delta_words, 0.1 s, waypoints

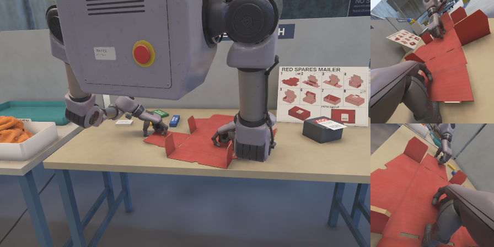R 152 520 1010, 0 100 0, -77 0 64, 29, tips 16 16 108, 24 75 109, 5 43 74, -11 40 66, -27 38 60. L -158 518 1163, 13 99 1, -99 13 -6, 30, tips 14 -15 108, 24 -77 109, 5 -44 74, -11 -40 66, -27 -37 59. Base. Camera 520, -1 37 93, 100 4 0

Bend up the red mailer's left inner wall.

R down 10 near 1 tipaway 0 open 3t496499502i500505504m500500500r500500500l500500500 L right 10 up 2 near 4 tipaway 0 close 1t501499500i500500500m500500500r500500500l500500501 B500500499
